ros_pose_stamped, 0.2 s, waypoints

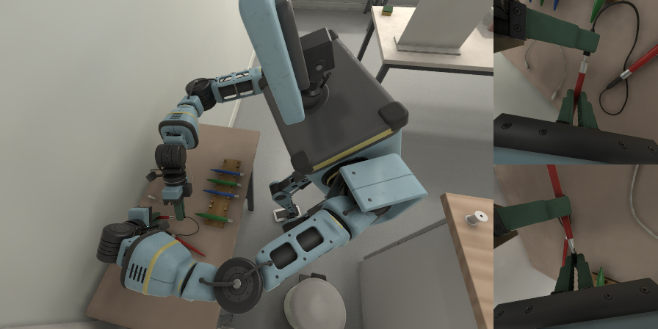R 545 95 62, 14 56 -82, -20 -79 -57, 8. L 627 80 58, -14 -56 -81, 21 79 -58, 9. Base. Camera 367 399 750, -10 -54 -84, -97 23 -4
right_pose: {position: {x: 0.5451, y: 0.0950, z: 0.0617}, orientation: {x: -0.946, y: 0.120, z: -0.037, w: 0.298}}
right_gripper: {position: 0.0077}
left_pose: {position: {x: 0.6267, y: 0.0803, z: 0.0576}, orientation: {x: -0.124, y: -0.944, z: 0.303, w: 0.037}}
left_gripper: {position: 0.0088}
base: {forward: 0.0000, left: 0.0000, turn_left: 0.000}

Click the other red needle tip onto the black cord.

right_pose: {position: {x: 0.5499, y: 0.0934, z: 0.0617}, orientation: {x: -0.946, y: 0.122, z: -0.037, w: 0.298}}
right_gripper: {position: 0.0000}
left_pose: {position: {x: 0.6229, y: 0.0814, z: 0.0576}, orientation: {x: -0.124, y: -0.944, z: 0.303, w: 0.037}}
left_gripper: {position: 0.0000}
base: {forward: -0.0001, left: 0.0000, turn_left: 0.000}
